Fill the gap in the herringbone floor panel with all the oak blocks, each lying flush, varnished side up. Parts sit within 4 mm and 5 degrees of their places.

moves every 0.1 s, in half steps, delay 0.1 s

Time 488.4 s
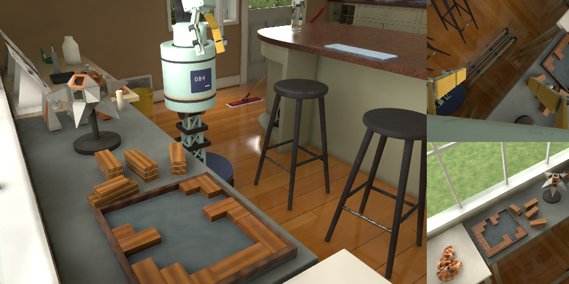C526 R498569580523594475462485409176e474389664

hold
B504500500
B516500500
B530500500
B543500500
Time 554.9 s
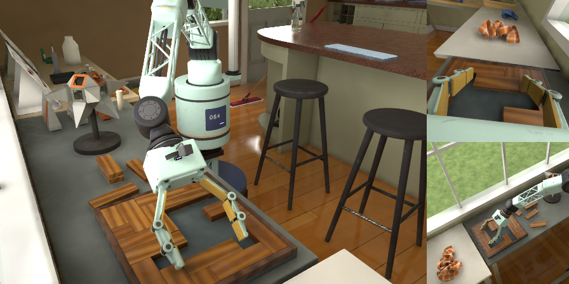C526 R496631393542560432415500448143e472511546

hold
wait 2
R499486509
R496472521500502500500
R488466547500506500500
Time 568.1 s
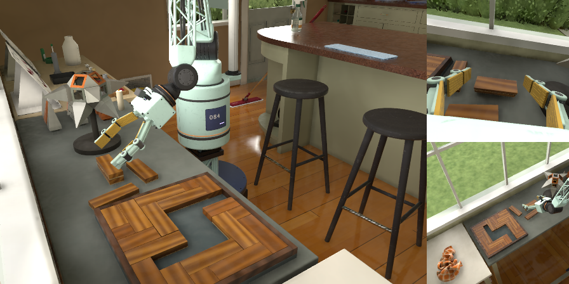C526 R416626492431557456446500584154e478469576

R500518500
R500514500
R500508500
R500502500
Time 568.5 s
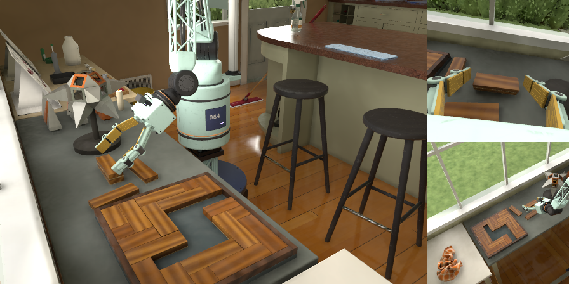C526 R415630492431557456446500584154e478472573

hold
R500500500500502500470
hold
hold
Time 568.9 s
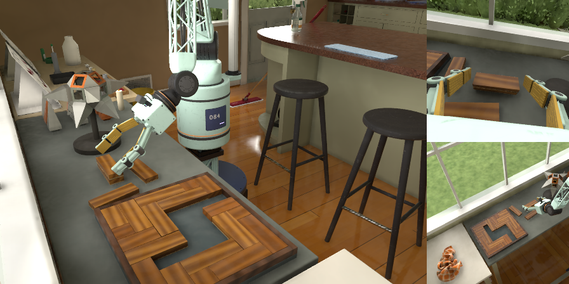C526 R415631492431557456447500585154e478472572

hold
hold
hold
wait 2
R507486493
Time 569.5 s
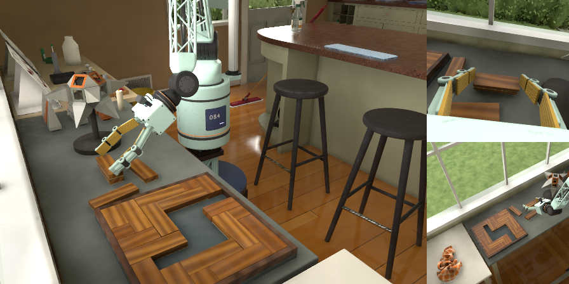C526 R415631492431557456447500585133e478472572

R519474482
R541472463
R558476445
R570484434
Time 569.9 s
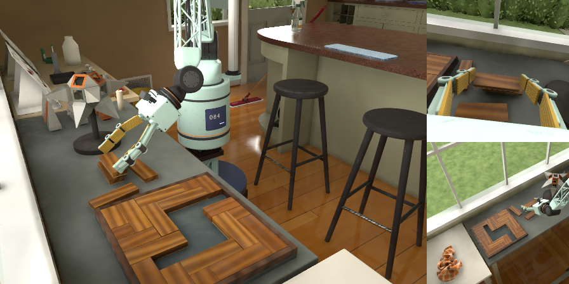C526 R422626486431558457447500585133e481470574

R576488428
R578492425
R577492426
R577496426
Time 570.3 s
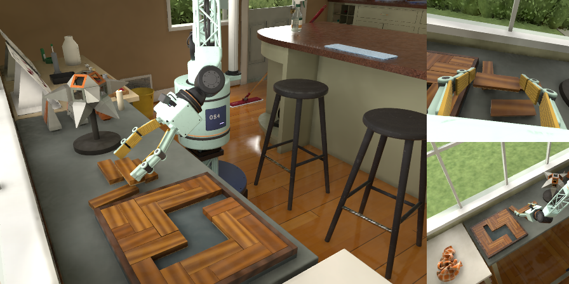C526 R439623471430558458448499585133e493474570

R577496426
R578496425
R577496426
R577496426
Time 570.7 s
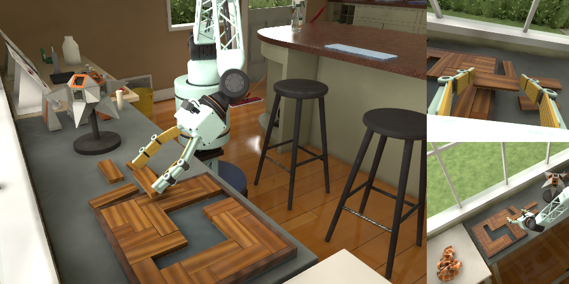C526 R456623454430558458448499586133e504481565

R578498425
R577500426
R578500425
R575500425
